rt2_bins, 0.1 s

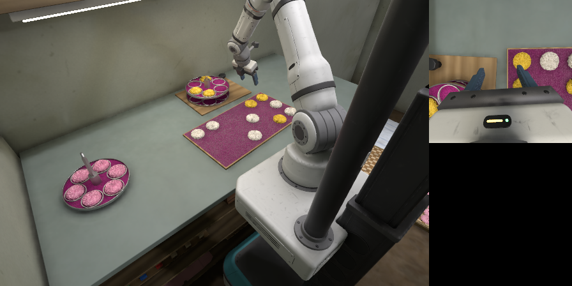R 604 -272 898, 7 -42 -91, -99 -15 -1, 72. Base. Camera -183 499 1469, 61 -42 -67, -60 -80 -4

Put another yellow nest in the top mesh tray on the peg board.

0 116 121 123 128 128 122 87 128 128 128
